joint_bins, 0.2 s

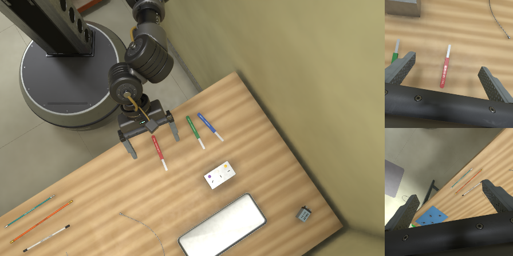R joints 125 -19 -126 73 -51 45 -172, 519 93 1140, 0 0 -100, 0 100 0, 110. L joints -5 34 19 116 -70 -64 -87, 454 490 880, 57 23 -79, 38 -92 0, 110. Torso joints 813. Camera 554 592 1732, -17 0 -99, 1 100 0

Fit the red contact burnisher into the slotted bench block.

128 128 128 128 128 128 128 255 126 126 127 125 141 128 115 162 128
